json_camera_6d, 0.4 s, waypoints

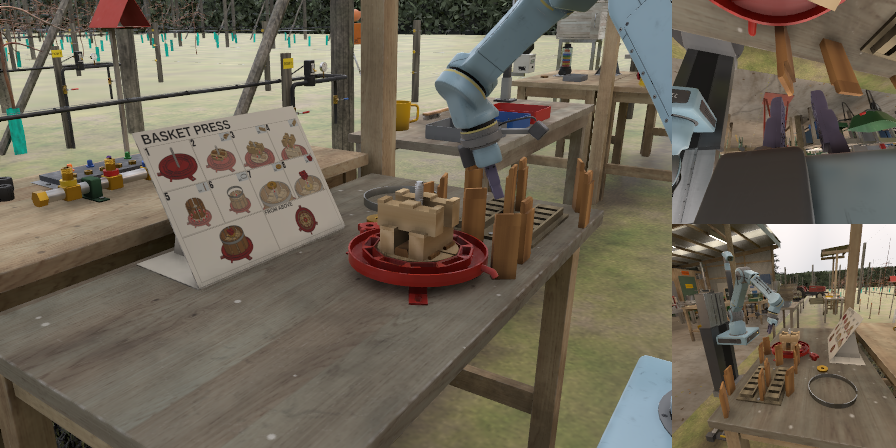R 280 -58 1048, 34 90 27, 12 -32 94, 27. Base. Camera 1256, -1 -95 -32
{"arm": {"position": [0.280, -0.058, 1.048], "rotation": [-0.933, 0.287, 0.218, 0.120, -0.323, 0.939], "gripper": 0.027}, "base": [0.000, 0.000, 0.000]}

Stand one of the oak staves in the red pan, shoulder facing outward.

{"arm": {"position": [0.300, -0.044, 1.045], "rotation": [-0.908, 0.395, 0.141, 0.005, -0.325, 0.946], "gripper": 0.027}, "base": [0.000, 0.000, 0.000]}
